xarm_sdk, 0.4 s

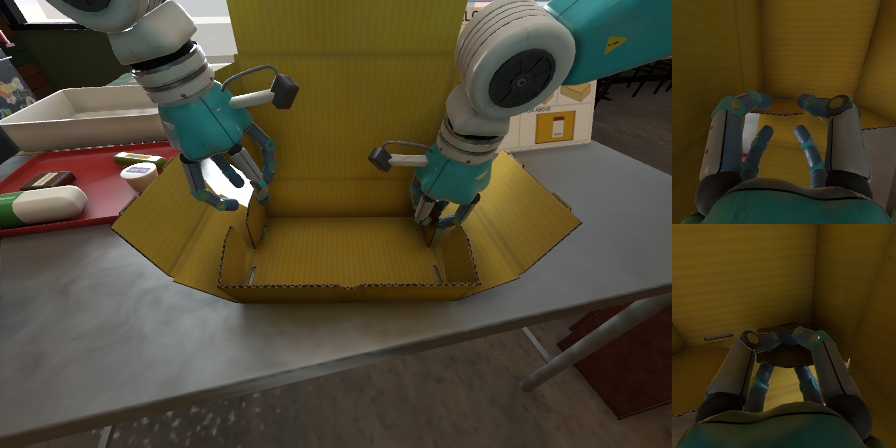R 451 -139 42, 22 -1 -98, 64 -75 15, 1, tips 0 -8 122, 8 0 122, 0 7 122, -7 0 123. L 439 114 102, 17 -19 -97, -69 -72 2, 42, tips 0 28 123, 27 0 123, 0 -28 123, -28 0 123. Base. Head 0 42. Camera 159 0 292, 74 0 -67, 0 -100 0
right.set_servo_cartesian([450.6, -138.8, 42.1, 171.1, -9.1, 42.1])
right.set_gripper_position(9)
right.move_thumb(0.0, -7.9, 122.4)
right.move_index(8.5, 0.0, 121.6)
right.move_middle(0.0, 6.8, 122.1)
right.move_ring(-7.1, 0.0, 122.6)
left.set_servo_cartesian([439.3, 113.6, 101.6, 178.9, -14.9, -43.4])
left.set_gripper_position(286)
left.move_thumb(0.0, 28.1, 123.0)
left.move_index(27.4, 0.0, 123.1)
left.move_middle(0.0, -27.7, 123.0)
left.move_ring(-27.6, 0.0, 123.2)
base.move(0.0, 0.0, 0.0)
head.move(0.1, 42.0)

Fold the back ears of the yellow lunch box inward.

right.set_servo_cartesian([451.1, -140.0, 36.7, 171.6, -8.4, 41.8])
right.set_gripper_position(0)
right.move_thumb(0.0, 4.3, 114.4)
right.move_index(-8.6, 0.0, 110.7)
right.move_middle(0.0, -12.2, 110.1)
right.move_ring(12.0, 0.0, 109.5)
left.set_servo_cartesian([418.7, 107.2, 117.9, 161.6, -27.0, -42.7])
left.set_gripper_position(377)
left.move_thumb(0.0, 35.9, 123.0)
left.move_index(36.1, 0.0, 123.2)
left.move_middle(0.0, -36.2, 123.0)
left.move_ring(-36.2, 0.0, 123.2)
base.move(-0.1, 0.0, 0.0)
